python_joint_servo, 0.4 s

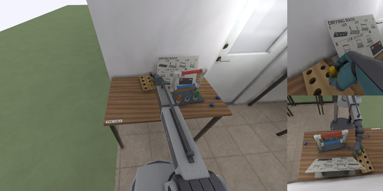R joints -13 85 169 -12 -30 75, 861 196 110, 44 56 -70, 79 -62 -1, 21, tips 15 30 122, 23 65 123, 6 66 123, -9 30 73, -18 32 65. Torso joints 561. Base. Camera 33 181 776, 67 8 -74, 12 -99 0
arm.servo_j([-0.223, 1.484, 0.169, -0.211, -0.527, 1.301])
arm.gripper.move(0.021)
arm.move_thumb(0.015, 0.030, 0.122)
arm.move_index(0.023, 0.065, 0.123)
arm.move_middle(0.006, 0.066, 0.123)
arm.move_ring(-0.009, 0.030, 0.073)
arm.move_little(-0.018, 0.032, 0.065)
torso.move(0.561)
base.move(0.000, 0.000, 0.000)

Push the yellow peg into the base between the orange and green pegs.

arm.servo_j([-0.223, 1.496, 0.168, -0.206, -0.539, 1.295])
arm.gripper.move(0.006)
arm.move_thumb(0.016, 0.043, 0.118)
arm.move_index(0.023, 0.059, 0.121)
arm.move_middle(0.006, 0.057, 0.120)
arm.move_ring(-0.009, 0.028, 0.067)
arm.move_little(-0.016, 0.031, 0.059)
